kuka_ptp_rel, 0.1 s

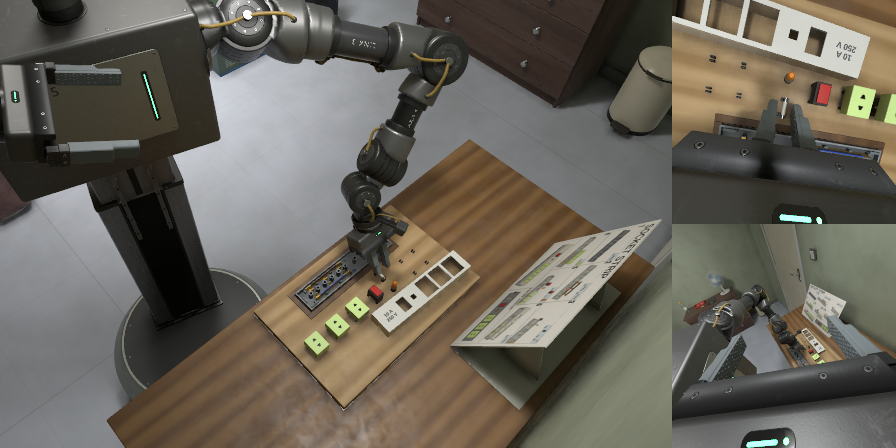R joints 103 32 -48 143 -50 -1 -37, 311 22 692, 7 95 -29, 99 -10 -8, 110. L joints 49 72 -113 118 -6 -50 -64, 337 445 70, 40 12 -91, 28 -96 0, 19. Torso joints 885. Camera 862 21 1157, -51 29 -81, 45 89 3

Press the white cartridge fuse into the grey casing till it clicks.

R: PTP_REL {A1 -0.05, A2 0.03, A3 0.00, A4 -0.04, A5 0.01, A6 0.03, A7 -0.08}
L: PTP_REL {A1 0.02, A2 -0.02, A3 0.02, A4 -0.02, A5 -0.09, A6 0.00, A7 0.06}
